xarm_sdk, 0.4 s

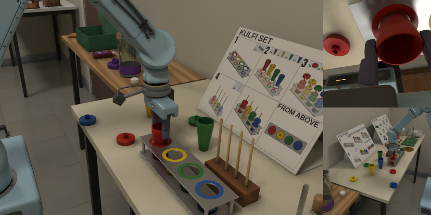R 484 -106 89, 1 0 -100, -1 -100 0, 45. Camera 155 -761 496, 42 80 -44, 89 -46 1
arm.set_servo_cartesian([483.9, -105.6, 89.1, 179.8, -0.3, -0.5])
arm.set_gripper_position(535)

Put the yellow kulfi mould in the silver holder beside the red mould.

arm.set_servo_cartesian([483.9, -103.4, 92.0, 179.8, -0.3, -0.5])
arm.set_gripper_position(712)
